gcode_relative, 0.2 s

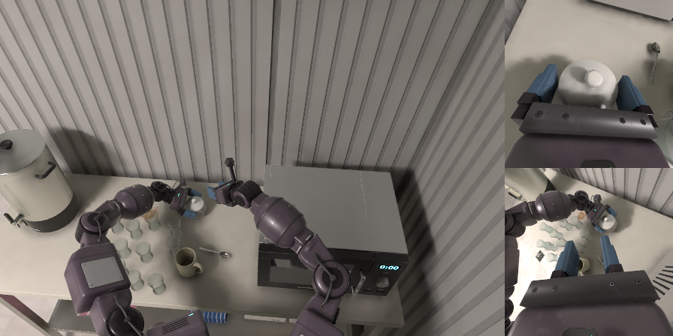R 668 226 365, 17 81 -56, 91 -35 -22, 38. L 744 407 59, 33 -84 -44, -93 -37 1, 94. Camera 41 -244 1362, 58 31 -75, 47 -88 0

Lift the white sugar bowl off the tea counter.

T1 G91 G1 X-1.7 Y2.6 Z-1.8 A-0.9 B-0.5 C0.4 S38.2
T2 G91 G1 X0.3 Y-0.2 Z-0.1 A0.0 B0.0 C0.0 S53.6
